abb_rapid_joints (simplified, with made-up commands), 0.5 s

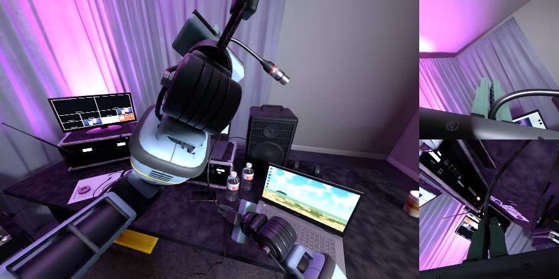R joints 45 13 -46 107 -151 52 136, 507 70 240, 56 71 -43, -71 16 -68, 5. L joints 89 4 -38 119 -26 -87 -12, 493 100 754, 89 11 43, 39 -66 -64, 5. Torso joints 491. Head 14 26. Camera 138 23 696, 87 22 -44, 25 -97 0
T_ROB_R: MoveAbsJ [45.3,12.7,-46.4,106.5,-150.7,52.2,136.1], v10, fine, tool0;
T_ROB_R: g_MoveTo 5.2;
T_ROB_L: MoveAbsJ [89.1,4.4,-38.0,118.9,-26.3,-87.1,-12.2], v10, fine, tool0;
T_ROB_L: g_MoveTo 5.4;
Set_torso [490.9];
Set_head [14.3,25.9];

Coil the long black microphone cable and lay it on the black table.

T_ROB_R: MoveAbsJ [63.1,32.3,-52.7,114.0,-135.7,53.8,106.5], v300, fine, tool0;
T_ROB_R: g_MoveTo 0.0;
T_ROB_L: g_MoveTo 0.4;
Set_head [14.4,26.0];
